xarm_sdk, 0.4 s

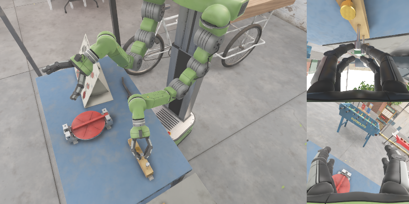R 754 -47 1227, 93 -3 -35, 15 -88 46, 126, tips 18 -74 147, 18 74 147, -18 74 147, -18 -74 147. L 638 308 920, 42 60 -68, -82 57 0, 15, tips 18 15 147, 18 -16 147, -18 -14 147, -18 14 146. Base. Camera 858 557 1768, -45 -41 -79, -71 70 4
right.set_servo_cartesian([753.7, -46.6, 1227.2, 127.8, -54.7, 55.9])
right.set_gripper_position(850)
right.move_thumb(18.4, -73.9, 146.6)
right.move_index(18.4, 73.7, 146.7)
right.move_middle(-18.4, 73.7, 146.7)
right.move_ring(-18.4, -73.7, 146.7)
left.set_servo_cartesian([638.1, 307.6, 920.3, -179.8, 47.0, -124.8])
left.set_gripper_position(102)
left.move_thumb(18.2, 15.0, 147.2)
left.move_index(18.4, -16.1, 147.1)
left.move_middle(-18.4, -14.1, 146.6)
left.move_ring(-18.4, 14.2, 146.4)
base.move(0.0, 0.0, 0.0)

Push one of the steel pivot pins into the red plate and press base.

right.set_servo_cartesian([753.9, -46.7, 1227.1, 127.8, -54.7, 55.9])
right.move_thumb(18.4, -73.8, 146.7)
right.move_index(18.4, 73.6, 146.7)
right.move_middle(-18.4, 73.6, 146.7)
right.move_ring(-18.4, -73.6, 146.7)
left.set_servo_cartesian([638.1, 307.6, 920.1, -179.8, 47.0, -124.9])
left.set_gripper_position(1)
left.move_thumb(18.2, -13.6, 130.8)
left.move_index(18.4, 23.9, 122.4)
left.move_middle(-18.4, 22.9, 124.0)
left.move_ring(-18.4, -21.8, 124.7)
